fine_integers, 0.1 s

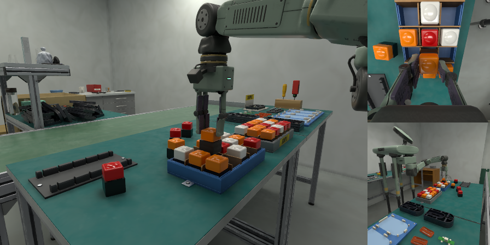R 536 270 120, 1 0 -100, -100 -2 -1, 38. Base. Camera 246 697 241, 65 -73 -21, -74 -67 0
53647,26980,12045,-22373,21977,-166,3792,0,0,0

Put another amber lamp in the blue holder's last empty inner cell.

53484,27055,11694,-22484,21894,-17,2898,13,11,0
